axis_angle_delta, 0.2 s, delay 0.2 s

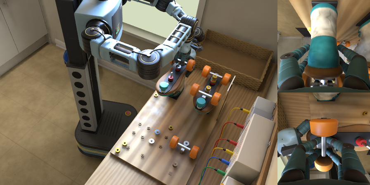R 461 -64 240, -1 0 -100, -33 -94 0, 7, tips 19 -11 130, 19 12 131, -19 12 131, -19 -11 131. L 466 -51 155, -28 -77 -57, 94 -34 0, 66, tips 19 41 131, 19 -41 131, -19 -42 131, -19 42 131. Base. Camera 418 -1084 1118, -11 65 -75, 98 19 2

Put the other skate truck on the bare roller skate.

right position: 0.0 -0.1 0.0; gripper: 0.6; thumb: 0.0 -0.1 0.0; index: 0.0 0.2 0.0; middle: 0.0 0.2 0.0; ring: 0.0 -0.1 0.0
left rotation: -0.03 -1.00 0.05 0.1; gripper: 5.2; thumb: 0.0 -2.9 -0.6; index: 0.1 4.3 -1.3; middle: 0.1 4.3 -1.3; ring: 0.1 -4.3 -1.2
base: 0.0 0.0 0.0
